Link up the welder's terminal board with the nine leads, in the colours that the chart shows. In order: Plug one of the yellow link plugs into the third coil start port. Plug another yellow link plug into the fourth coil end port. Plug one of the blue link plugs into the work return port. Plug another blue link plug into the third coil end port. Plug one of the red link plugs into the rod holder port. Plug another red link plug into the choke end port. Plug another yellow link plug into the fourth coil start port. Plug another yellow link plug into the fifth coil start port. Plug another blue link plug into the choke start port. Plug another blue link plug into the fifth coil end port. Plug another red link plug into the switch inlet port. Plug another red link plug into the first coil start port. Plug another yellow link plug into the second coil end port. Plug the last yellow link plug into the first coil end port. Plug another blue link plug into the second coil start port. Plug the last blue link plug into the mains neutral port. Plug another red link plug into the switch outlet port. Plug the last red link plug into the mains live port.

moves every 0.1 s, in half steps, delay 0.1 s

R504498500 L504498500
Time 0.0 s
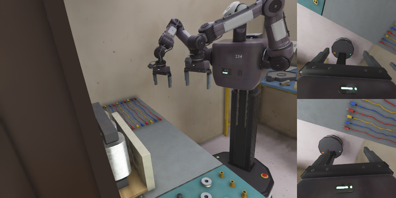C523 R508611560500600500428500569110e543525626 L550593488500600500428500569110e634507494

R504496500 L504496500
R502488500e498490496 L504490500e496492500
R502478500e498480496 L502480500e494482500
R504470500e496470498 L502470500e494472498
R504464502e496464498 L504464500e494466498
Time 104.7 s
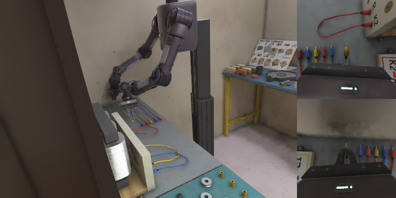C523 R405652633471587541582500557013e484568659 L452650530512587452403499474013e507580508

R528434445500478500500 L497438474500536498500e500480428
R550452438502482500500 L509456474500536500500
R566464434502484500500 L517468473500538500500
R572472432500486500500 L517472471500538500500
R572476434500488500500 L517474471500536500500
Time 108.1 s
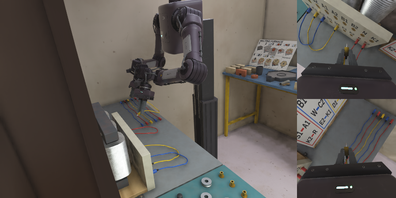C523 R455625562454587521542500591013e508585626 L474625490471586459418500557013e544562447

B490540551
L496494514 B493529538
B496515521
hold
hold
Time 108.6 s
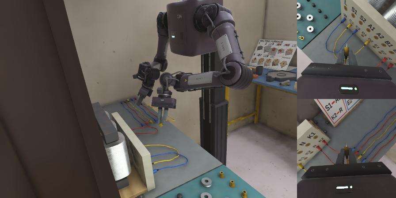C523 R468625526451586514526500597013e508585602 L499625459478587455409499542013e572562430

hold
hold
hold
hold
hold
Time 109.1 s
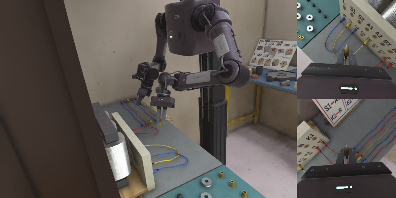C523 R466625528451586513526500596013e508585602 L498625460479587455409500542013e573562431

hold
hold
hold
hold
hold
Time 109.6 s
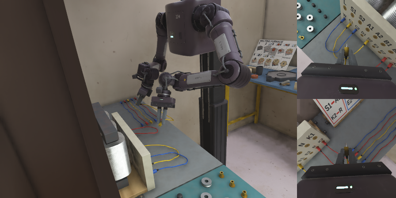C523 R467625528451586513526500596013e508585601 L498625460479587455409499542013e573562430

R503506482500494500500 L504502492500502500500
R503514462500486500500 L501504482500506500500
R500522442500478500500 L503508472500508500500
R502528424498472500500 L501510462500510500500
R503530416498468498500 L501512458500512500500
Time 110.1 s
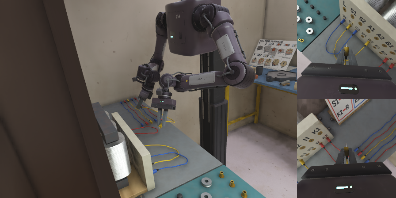C523 R467628520450586508516500599013e501584597 L498626456477587456411499545013e579565434

R503532416500468498500 L503512456498512502500
R503532416500468498500 L505510454498512502500
R503532416498468498500 L505510454498512500500
R503532416498468498500 L505512454498512500500
R503532414500468498500 L503512454498512500500
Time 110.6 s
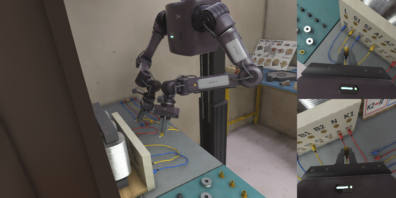C523 R467638495450586493486500599013e480572579 L499629443472587459417500555013e601576459

R503532414500466498500 L505512456498512500500
R503536420498468498500 L503512458500512502500
R496542440498478498500 L503510464500510502500
R491544464498488500500 L503508472500510500500
R491536482 L501502482
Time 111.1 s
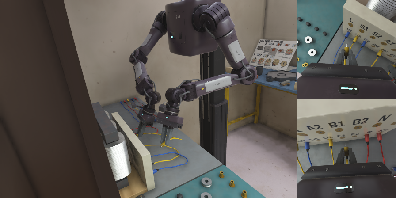C523 R467648474454587481460499592013e475562560 L500633430468587462423500564013e603580480

R494524494 L502500490500504500500
R498512500 L502500496
R502504502
L500498502
hold
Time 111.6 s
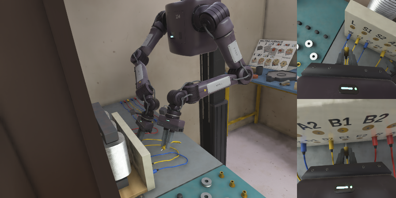C523 R465655471454587479458500591013e478562557 L500634427466587463426500567013e601581484

hold
hold
R496498498498498500500
R492498494
R488500496
R488498496
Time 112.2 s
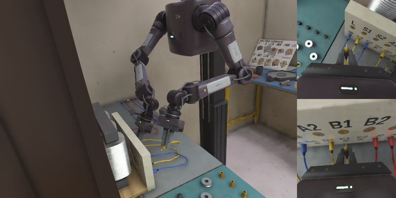C523 R463655470455586478457500590013e477562557 L500634427466587463426500567013e601581484

R488498494
R486498494
R478496491e499488484
R470494487
R472494489
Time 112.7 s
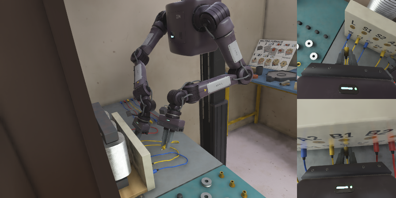C523 R460655468456587479457500590013e478560554 L500634427466587463426500567013e601581484

R476492489
R478492491
R482494493
R492496498
R504498504
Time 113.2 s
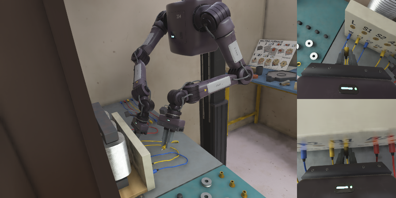C523 R459655468456588479457500590013e478560553 L500634427466587463426500567013e601582484

R506500504
R506498504
R506498504
hold
R506498504500498500510
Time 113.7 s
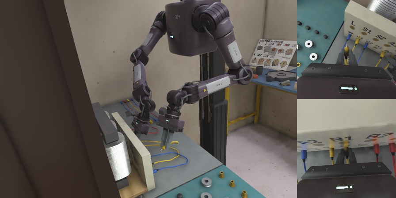C523 R459655468454586478457500590013e477560554 L500634426466587463426500567013e601581484

hold
hold
hold
hold
hold
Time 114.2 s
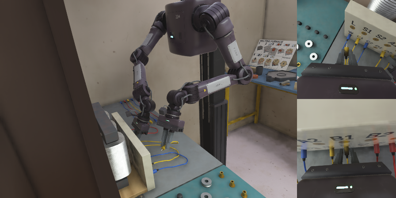C523 R460655468455586478457500590023e477560554 L500634426466587463426500567013e601581484

R502496504 L500500504
R510482508 L488504514500506500500
R521464517 L477510529498512500500
R525450537500504500500e475498539 L463518545498520500500
R522442559500506498500e472502555 L454524557500526500500
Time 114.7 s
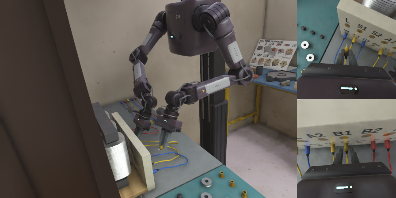C523 R463650471455586478457500590023e475560558 L496636431464587465430500572013e601582483

R509450580500508500500e474508573 L450526564500528500500
R493466596500510500500e479510583 L450528564500528500500
R487472602502512500500e483508587 L448530562500528502500
R487474600502512500500e491506584 L450534556500526502500
R489480586500510500500e496504574 L461540535500516500500
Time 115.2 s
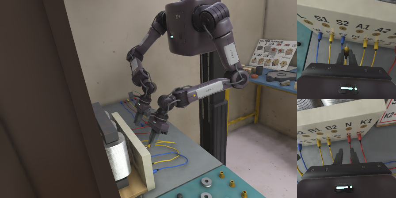C523 R463638494454587482465501594023e468562579 L482645447456586475452500588013e595583479

R492484570500508500500e498502560 L472544515502508500500
R496488550502506500500e501500540 L484534505
R497492532502504502500 L492520498
R499496518 L498510498
R500498508500502500500 L500504498
